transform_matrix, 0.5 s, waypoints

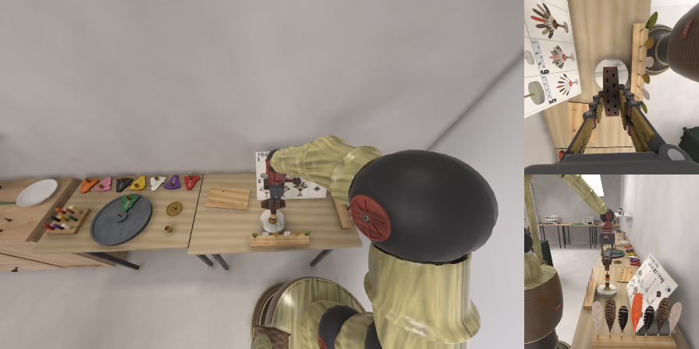R 445 222 234, 0 1 -100, -98 -22 0, 27. Base. Camera 50 206 938, 61 11 -79, 17 -98 0
matrix: 0.220 -0.976 0.002 0.445 -0.976 -0.220 0.006 0.222 -0.005 -0.004 -1.000 0.234; gripper: 0.027
base: 0.000 0.000 0.000

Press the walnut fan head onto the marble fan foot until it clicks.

matrix: 0.220 -0.975 0.004 0.447 -0.975 -0.220 0.000 0.218 0.001 -0.004 -1.000 0.216; gripper: 0.000
